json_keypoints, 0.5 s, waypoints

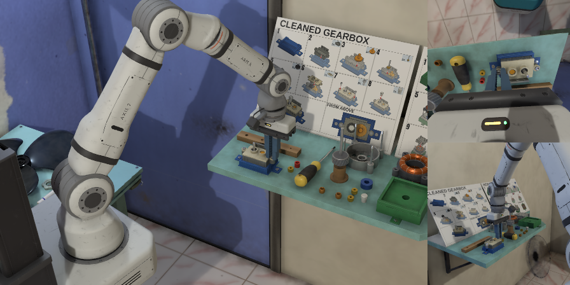R 558 -140 51, -1 0 -100, -17 99 1, 8. Camera -559 -1036 1108, 58 58 -58, 68 -73 -5
{"arm": {"points": [559.1, -140.4, 171.0, 560.2, -153.7, 50.9, 555.5, -126.2, 51.1]}}

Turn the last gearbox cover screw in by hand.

{"arm": {"points": [558.7, -140.3, 171.6, 556.8, -161.4, 51.6, 558.7, -118.5, 51.7]}}
